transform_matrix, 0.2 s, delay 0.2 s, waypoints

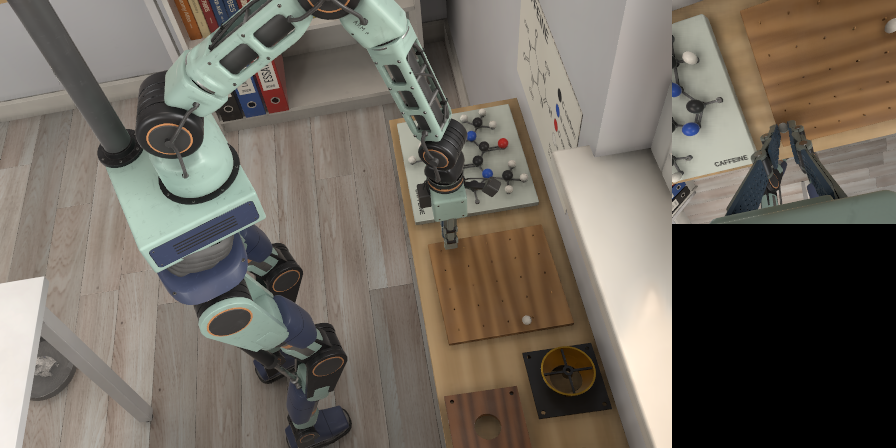R 408 -213 49, 1 0 -100, -36 -93 0, 16. Base. Camera 30 -906 1260, 13 57 -81, 88 -44 -16
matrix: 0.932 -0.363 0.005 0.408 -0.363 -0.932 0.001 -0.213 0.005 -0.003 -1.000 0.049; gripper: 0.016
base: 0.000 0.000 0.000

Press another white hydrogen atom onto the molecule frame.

matrix: 0.990 -0.142 0.003 0.429 -0.142 -0.990 0.002 -0.146 0.002 -0.003 -1.000 0.080; gripper: 0.000
base: 0.000 -0.001 0.000
